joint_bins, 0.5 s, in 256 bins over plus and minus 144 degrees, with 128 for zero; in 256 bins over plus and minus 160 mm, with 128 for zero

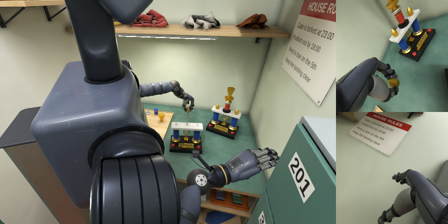R joints -11 13 -38 128 -70 -45 63, 469 -83 1138, 84 -2 -54, 54 -2 84, 96, tips 15 -12 123, 21 106 124, 4 106 125, -13 107 122, -28 104 102. L joints -3 54 4 85 49 -50 9, 491 555 962, 1 0 -100, -97 -24 -1, 17, tips 14 -30 124, 24 -61 126, 6 -62 125, -10 -43 56, -22 -42 51. Torso joints 879. Base. Camera 78 -361 1602, 24 80 -55, 96 -29 -1

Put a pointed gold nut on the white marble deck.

128 128 128 128 128 128 128 255 128 128 128 128 128 128 128 128 128 128 128 128 128 128 128 129 130 124 132 140 127 112 6 129 131 130 128 127 129 128 127 129 128 128 128 128 127 127 128 128 128 128
